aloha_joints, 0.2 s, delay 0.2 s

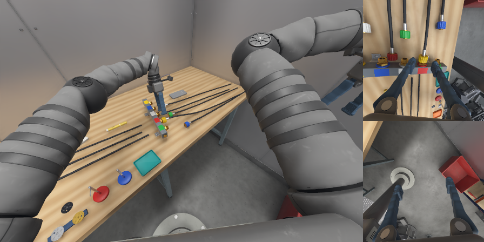R joints 106 -10 74 107 23 129 31, 351 -531 310, 0 0 -100, 0 -100 0, 124. L joints 95 2 -108 35 -97 116 -74, 637 50 122, -28 -11 -95, -88 -38 30, 46. Camera 100 -8 578, 69 -7 -72, -10 -99 0
[1.655, 0.032, -1.893, 0.604, -1.686, 2.018, -1.298, 0.37, 1.847, -0.167, 1.283, 1.867, 0.396, 2.253, 0.550, 1.00]

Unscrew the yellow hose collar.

[1.645, 0.045, -1.881, 0.634, -1.685, 1.982, -1.256, 0.37, 1.847, -0.167, 1.284, 1.867, 0.395, 2.253, 0.550, 1.00]
